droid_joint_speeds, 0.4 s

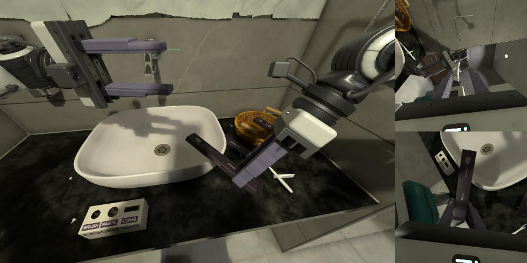R joints 118 63 -95 128 -52 72 13, 311 -115 925, -7 50 -87, 77 -52 -36, 37. L joints 96 57 -82 104 2 57 11, 376 37 1126, -26 -96 4, -1 4 100, 50. Torso joints 206. Base. Head -4 40. Camera 155 -6 1185, 76 -5 -64, -7 -100 0

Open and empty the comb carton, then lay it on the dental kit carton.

[-0.17, -0.15, -0.09, 0.17, -0.46, -0.03, -1.06, 0.73, 0.00, 0.00, 0.00, 0.00, 0.00, 0.00, 0.00, 0.61, 0.001, 0.000, 0.000, 0.000, 0.00, 0.00]
